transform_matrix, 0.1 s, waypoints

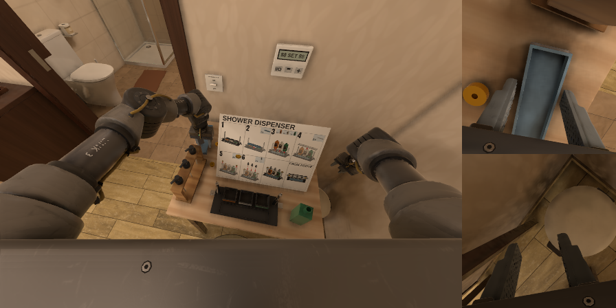R 546 -588 723, 28 -5 -96, -75 -64 -18, 42. L 636 141 820, 0 0 -100, 10 99 0, 50. Base. Head 0 56. Camera 121 0 1498, 56 0 -83, 0 -100 0
right matrix: 0.605 -0.747 0.276 0.546 -0.766 -0.641 -0.053 -0.588 0.216 -0.179 -0.960 0.723; gripper: 0.042
left matrix: -0.995 0.102 0.001 0.636 0.102 0.995 0.001 0.141 -0.001 0.001 -1.000 0.820; gripper: 0.050
base: 0.000 0.000 0.000
head: -0.002 0.980

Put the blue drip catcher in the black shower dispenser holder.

right matrix: 0.614 -0.741 0.272 0.547 -0.759 -0.649 -0.053 -0.589 0.216 -0.174 -0.961 0.722
left matrix: -0.995 0.101 0.002 0.636 0.101 0.995 0.001 0.141 -0.001 0.002 -1.000 0.820; gripper: 0.036
head: -0.001 0.977
